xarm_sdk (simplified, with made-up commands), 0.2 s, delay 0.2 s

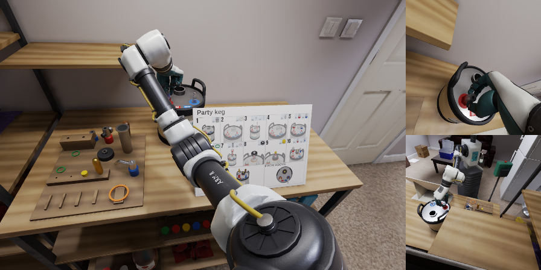R 541 -564 234, 1 0 -100, 33 -95 0, 14, tips 14 32 124, 24 61 125, 6 61 125, -10 42 57, -22 41 51. Base. Head -56 38. Camera 83 -76 609, 38 -65 -65, -83 -56 7
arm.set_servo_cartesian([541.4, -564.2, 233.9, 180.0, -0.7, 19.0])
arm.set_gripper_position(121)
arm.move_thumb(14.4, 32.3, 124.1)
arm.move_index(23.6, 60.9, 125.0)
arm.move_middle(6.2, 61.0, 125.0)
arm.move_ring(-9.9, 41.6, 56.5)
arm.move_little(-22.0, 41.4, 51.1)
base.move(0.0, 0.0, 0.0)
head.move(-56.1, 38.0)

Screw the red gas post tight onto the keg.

arm.set_servo_cartesian([541.8, -562.8, 233.6, 180.0, 0.1, -20.9])
arm.set_gripper_position(0)
arm.move_thumb(16.0, 40.7, 122.0)
arm.move_index(22.9, 58.5, 124.0)
arm.move_middle(6.4, 56.7, 123.1)
arm.move_ring(-10.1, 41.6, 56.5)
arm.move_little(-21.6, 41.2, 50.9)
base.move(0.1, -0.2, 0.0)
